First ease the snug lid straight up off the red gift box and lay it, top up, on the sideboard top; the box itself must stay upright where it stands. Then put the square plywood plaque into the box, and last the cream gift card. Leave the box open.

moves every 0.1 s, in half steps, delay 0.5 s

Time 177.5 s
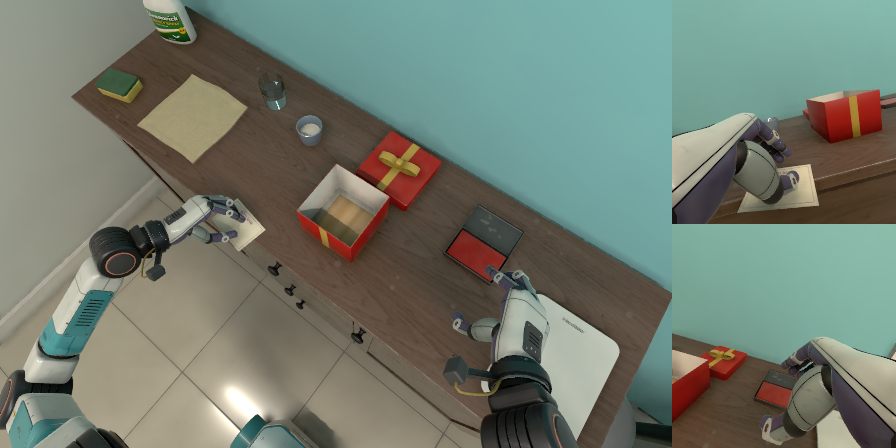C567 R549640279476584549565476572070t515505622i521590623m504590623r487590619l472591604e583636170 L441677324564576510457546422022t515471622i521434623m504434623r487432619l473430608e356683240

L481502489535496493500
L483510488533496494500
L486522488533496494500
L491532492532496495500t500497500i500502500m500503500r500503500l500504500
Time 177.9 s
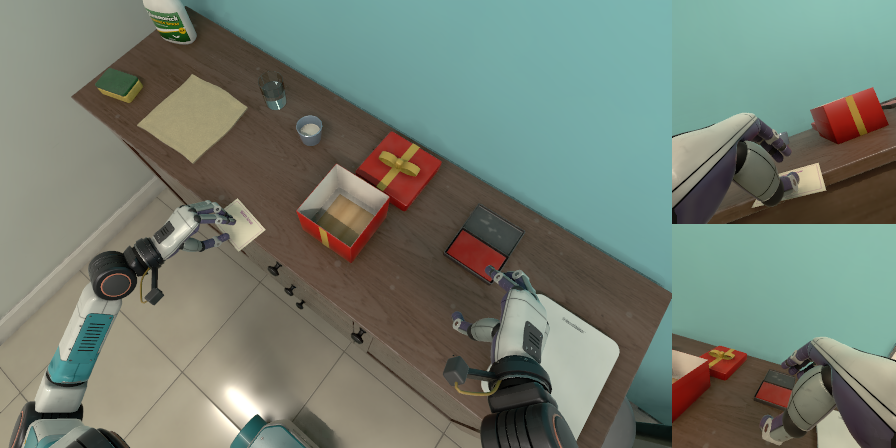C567 R549640279476584549565476572070t515505622i521590623m504590623r487590619l472591604e583636170 L437676323567568531462566436024t515472622i521433623m504433623r487432619l473430608e360691227

L496540495529496495500t500496500i500504500m500505500r500504500l500506500
L507536502523498497500t500496500m500505500r500504500e565530489
L520522512514500499500t500499500i500499500m500501500r500503500e521510507
L523510520t500495499i500502500m500501500e491498517
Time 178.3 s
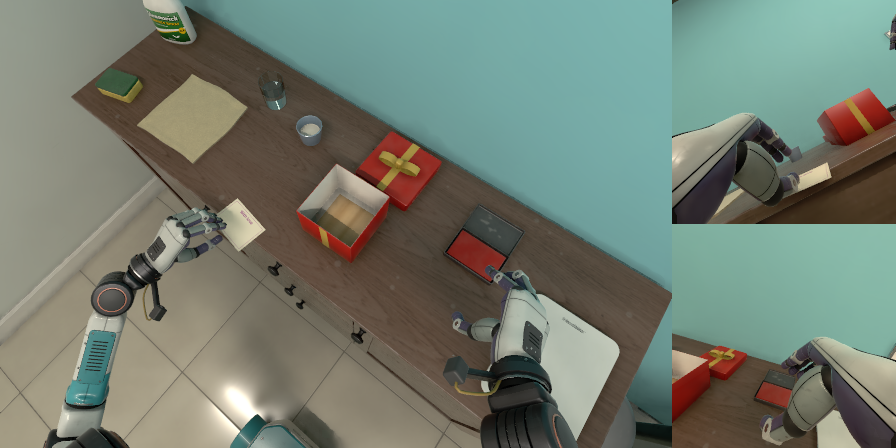C567 R549640279476584549565476572070t515505622i521590623m504590623r487590619l472591604e583636170 L433677321568554549467583454024t515472622i521433623m504433623r487432619l473430608e370700215

L519502518500500500500t500500501i500501500e484496518
L511500511t500499500i500501500e487496510
L505498503t501494498i500503499m500503499e494498505
Lt500499500i500501500m500501500e497500500
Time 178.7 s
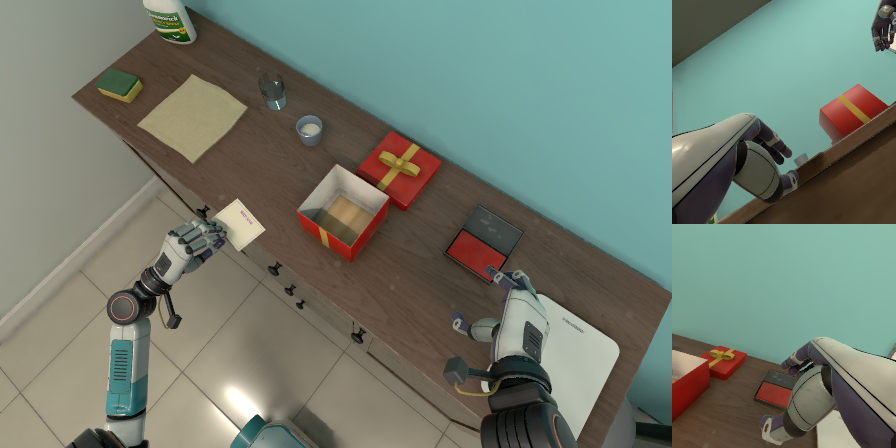C567 R549640279476584549565476572070t515505622i521590623m504590623r487590619l472591604e583636170 L432684320569539561472592473017t515468622i521436623m504437623r487436619l473435608e389709209

Lt500501501m500499500
R501500502 L500500500t499500501i500501500m500502500r500503500l500503500
R502498499 L500498500t500496500i500503499m500504500r500504500l500504500
Lt500495500i500505499r500504500l500504500
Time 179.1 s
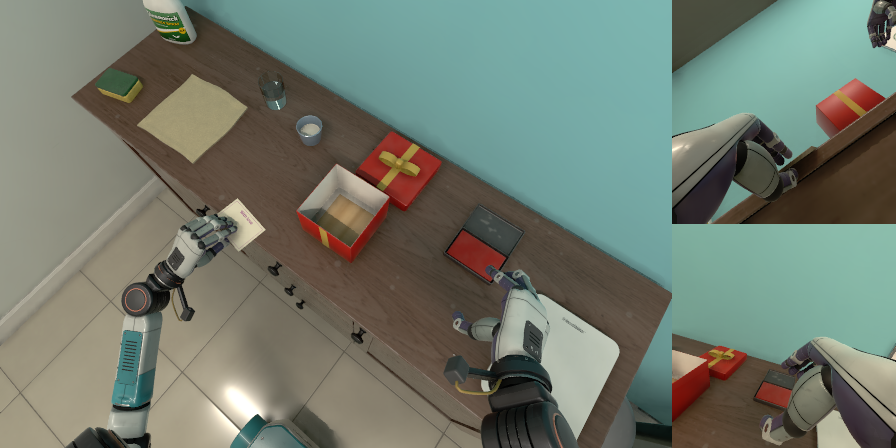C567 R550641280476584549565476572070t515505622i521590623m504590623r487590619l472591604e583636170 L437685324569538562472593475014t515467622i521437623m504438623r487438619l473436608e387709213

Lt500496500i500501500m500504500r500504500l500505500
R497500500 Lt500496500m500504500r500504500l500505500
Lt500496500i500501500m500504500r500504500l500505499
Lt500496500i500504499m500504500r500504500
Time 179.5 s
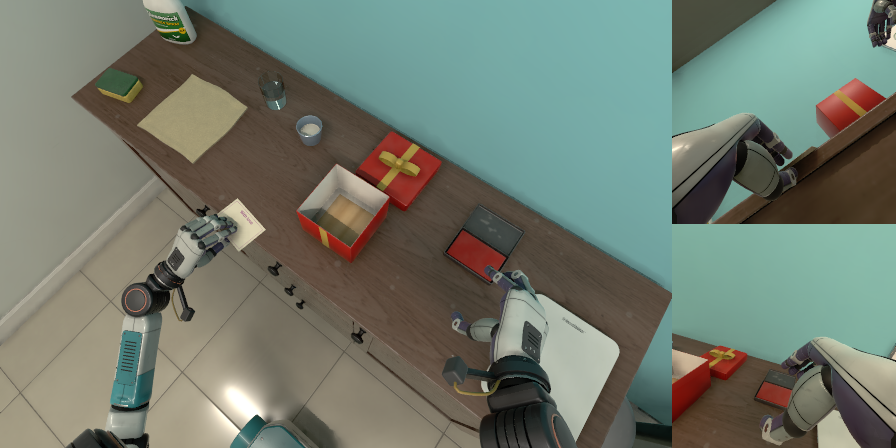C567 R549640279476584549565476572070t515505622i521590623m504590623r487590619l472591604e583636170 L437685324569538562472593474012t515465622i521438623m504439623r487438619l473436608e386709213

Lt500501500i500504499m500499500
R500498500 Li500504499m500499499
Ll500499500
L500500500t500498499i500499500m500501499r500502500
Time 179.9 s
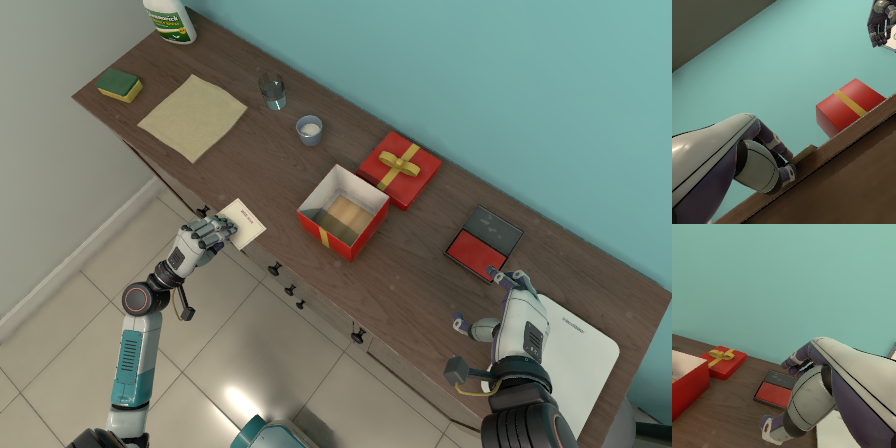C567 R549640279476584549565476572070t515505622i521590623m504590623r487590619l472591604e583636170 L437685324569538562472593475002t515460622i521441622m504445623r487444619l473443607e386709213

Lt500492498i500501500m500503500l499502500
Lt501487495i500503499m500504499
Lt501485494i500506498m500504499r501503499
Lt501487494m500504498
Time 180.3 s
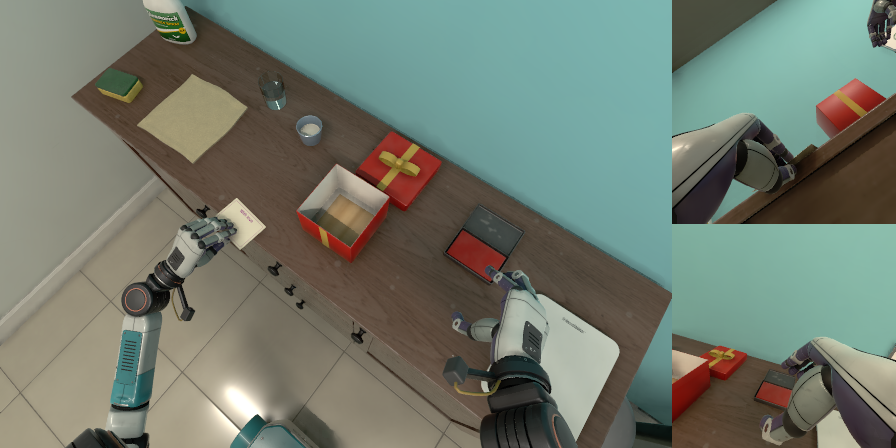C567 R549640279476584549565476572070t515505622i521590623m504590623r487590619l472591604e583636170 L437685324569538562472593475000t515460623i521445621m504445623r487448619l473446607e386709213

Lm500505498r501504498
hold
hold
Lm501504498r500502499
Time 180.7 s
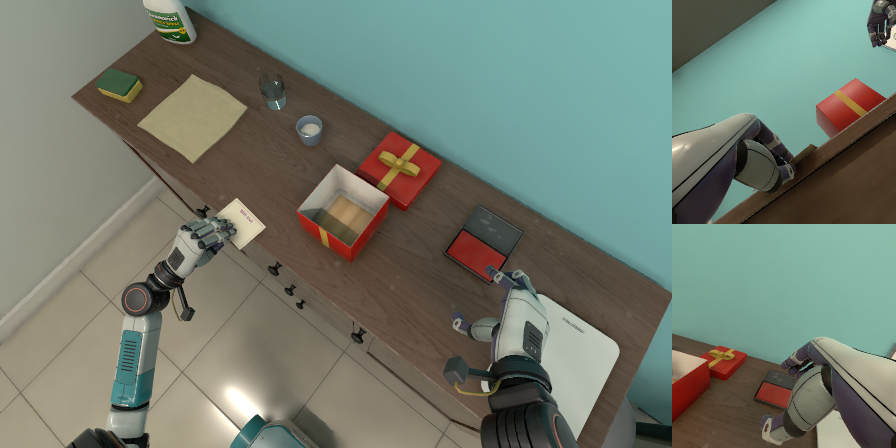C567 R549640279476584549565476572070t515505622i521590623m504590623r487590619l472591604e583636170 L437685324569538562472593475000t515458622i521445621m504446623r487448620l472447607e386709213

hold
L500502500
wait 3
L501488502
L504472505
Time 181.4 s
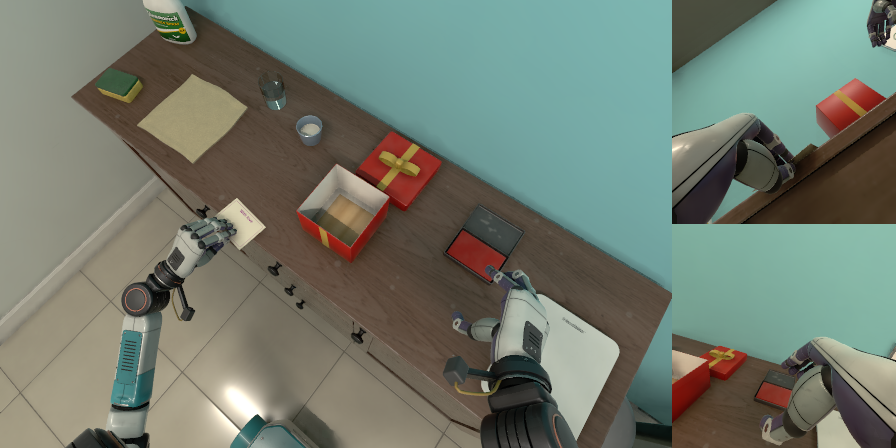C567 R549640279476584549565476572070t515505622i521590623m504590623r487590619l472591604e583636170 L437685324569538562472593475000t515458622i521446621m504446623r487448619l472448607e387709213

L516456520497498502500
L531444539495498504500
L540438550494498505500e417448591
L545440554491496507500e396418607
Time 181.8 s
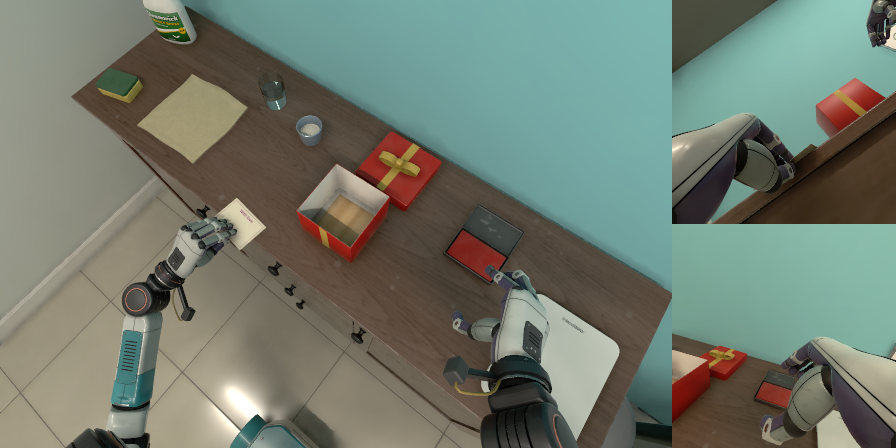C567 R549640279476584549565476572070t515505622i521590623m504590623r487590619l472591604e583636170 L437685324569538562472593475000t515458622i521446621m504446623r487448619l472448607e387709213

L543446542493496508500e426424597
L538452529497496505500t501489496i499507498e495478568
L533458525494496505500
L531462526492496506500
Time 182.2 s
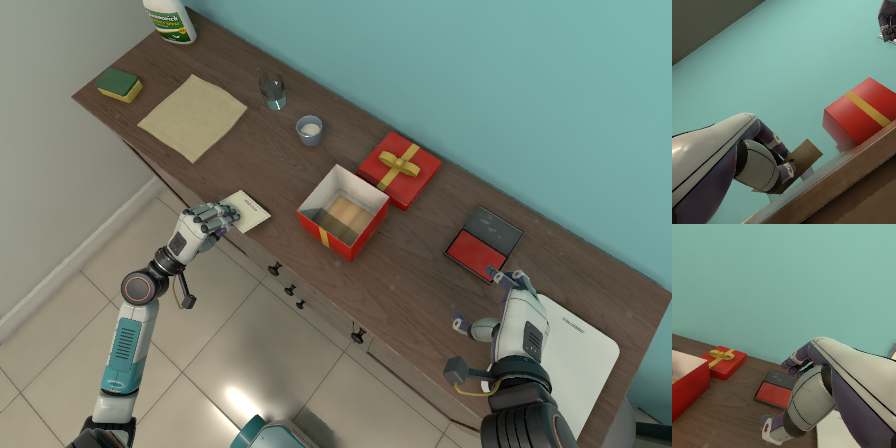C567 R549640279476584549565476572070t515505622i521590623m504590623r487590619l472591604e583636170 L441677329568540562471592473000t515457621i521445621m504447622r487449619l472448607e379706221

L545448528490496510500
L560434531486494514500
L568428531482490516500
L570430524482490516500
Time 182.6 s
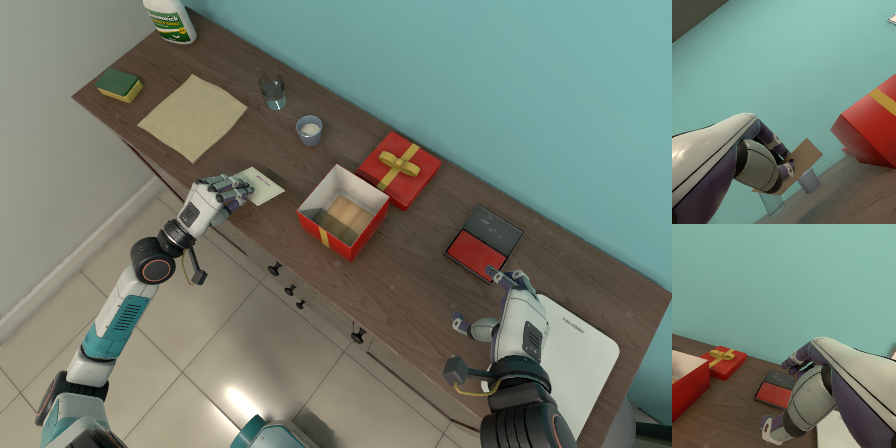C567 R549640279476584549565476572070t515505622i521590623m504590623r487590619l472591604e583636170 L450666338564547561466588467000t516457621i521445621m504447622r487449619l472448607e366694241

L572442504484492515500
L575460482484494515500e574466571
L579478458486494514500e576478552
L584490442487494513500
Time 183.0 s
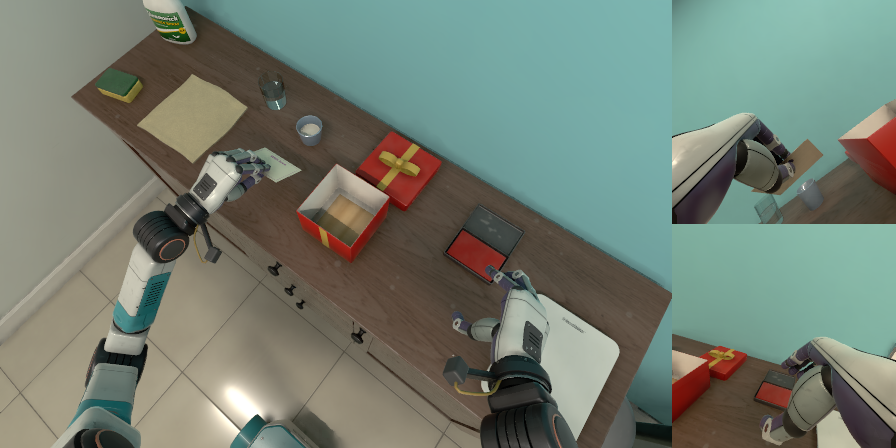C567 R549640279476584549565476572070t515505622i521590623m504590623r487590619l472591604e583636170 L460655345558557558461582459000t515457622i521446621m504447622r487449619l472448607e382698257

L584496436486494514500
L580496437486494514500
L566496448489496509500
L549496462492498506500
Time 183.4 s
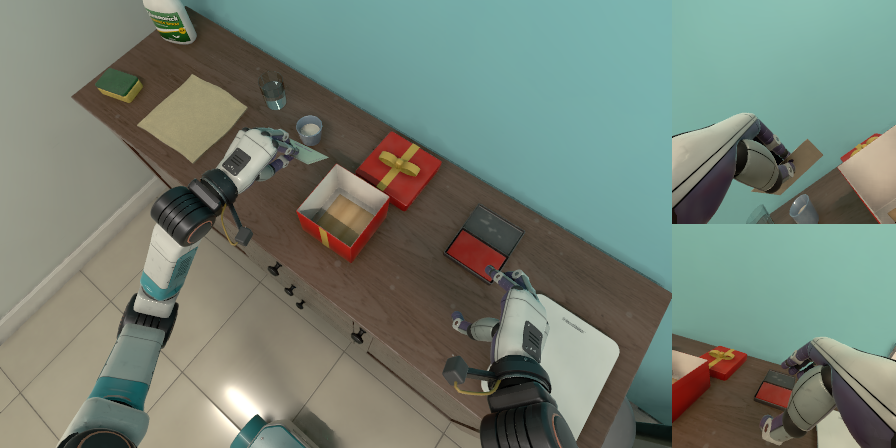C567 R549640279476584549565476572070t515505622i521590623m504590623r487590619l472591604e583636170 L478643345546572553455570444000t515457622i521446621m504447622r487449619l472448607e398690278

L525498480
L508498494498500501500
hold
hold
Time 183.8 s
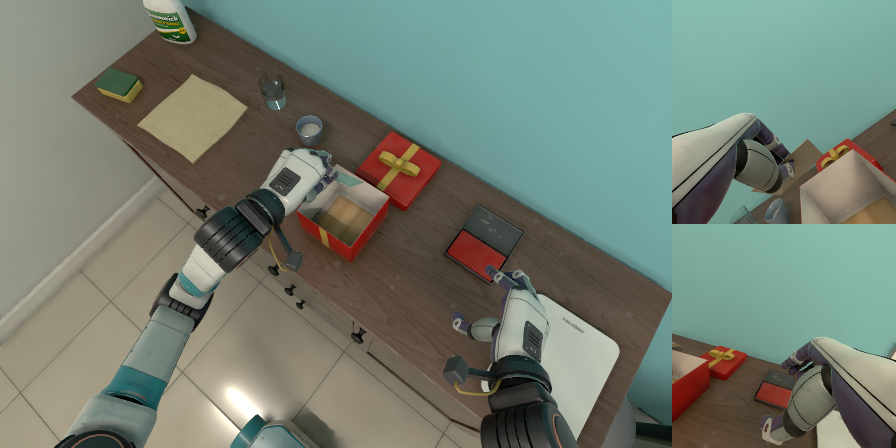C567 R549640279476584549565476572070t515505622i521590623m504590623r487590619l472591604e583636170 L495642331536581547452559435000t515457622i521446621m504447622r487449619l472448607e416685286

L500514500498502504500
L501530502495504507500m500504498r501500500
L504548505490508510500
L505562506487510513500
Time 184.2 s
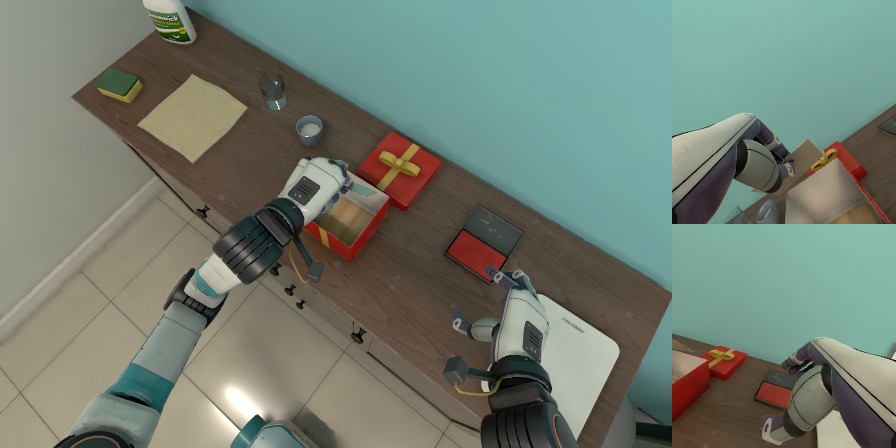C567 R549640279476584549565476572070t515505622i521590623m504590623r487590619l472591604e583636170 L500642328533583545451556433000t515457622i521446621m504447622r487449619l472448607e424683288

L505566506487508513500
L505564506490508513500
L505558503490508510500
L502550503493506508500t501491496i500505498m500503498
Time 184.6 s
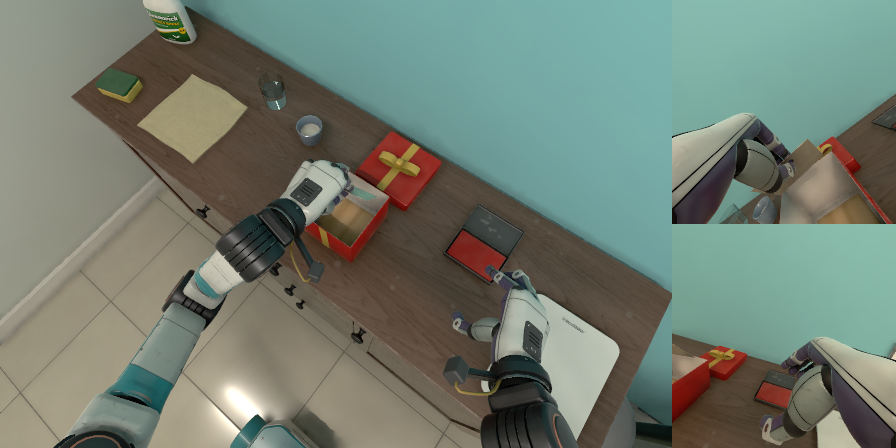C567 R549640279476584549565476572070t515505622i521590623m504590623r487590619l472591604e583636170 L500647328532585542448552433000t515457622i521446621m504447622r488449619l472448607e423684287

L502538503t500497499i500502500m500501500
L501528502498500501500t500501500i500499500m500499500r500499500
L500514500l500499500
L500504500i500499500m500499500r500499500l500498500
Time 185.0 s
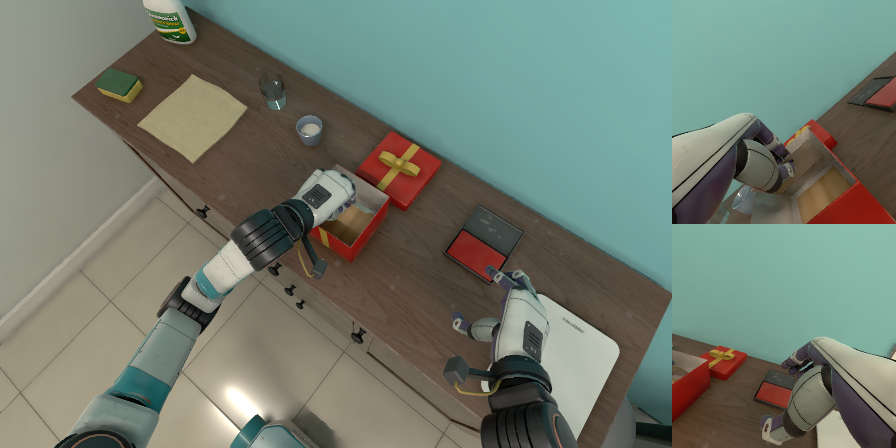C567 R549640279476584549565476572070t515505622i521590623m504590623r487590619l472591604e583636170 L501662329525591532438540432000t515457622i521446621m504447622r488449619l472448607e420687285

Lt500501500i500499500m500499500r500498500
Lt500503500i500497501m500497500r500496500l500496501
Lt500507499i500494501m500493500r500493500l500492501
Lt500510500i500492502m500490501r500490500l500491501
